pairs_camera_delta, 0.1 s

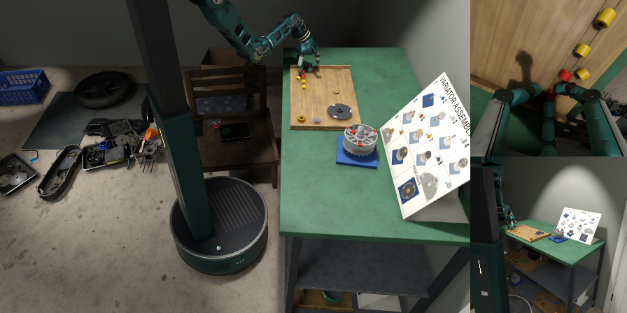R 326 -411 1659, 6 69 72, -99 -3 12, 29, tips 0 -22 152, 20 11 152, -20 11 152. Base. Camera 964, -6 -69 -72

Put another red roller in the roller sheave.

position x=+0 y=+0 z=+0 rotation rx=+0.0 ry=+0.0 rz=+0.0 grip=-1 thumb thumb_x=+0 thumb_y=-12 thumb_z=+0 index index_x=-6 index_y=-4 index_z=+0 middle middle_x=+6 middle_y=-4 middle_z=+0 | base forward=+0 left=+0 turn_left=+0.0
